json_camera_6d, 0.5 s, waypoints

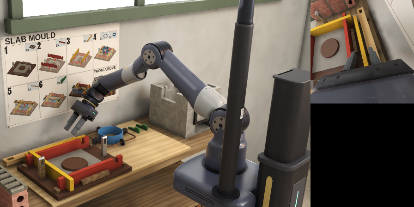R -346 107 1876, -55 81 -21, -69 -29 66, 40. Base. Camera 879, 4 -93 -35
{"arm": {"position": [-0.346, 0.107, 1.876], "rotation": [-0.474, -0.511, -0.717, -0.689, -0.292, 0.663], "gripper": 0.040}, "base": [0.000, 0.000, 0.000]}

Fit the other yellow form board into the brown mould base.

{"arm": {"position": [-0.360, 0.155, 1.879], "rotation": [-0.471, -0.509, -0.721, -0.695, -0.290, 0.658], "gripper": 0.040}, "base": [0.000, 0.000, 0.000]}
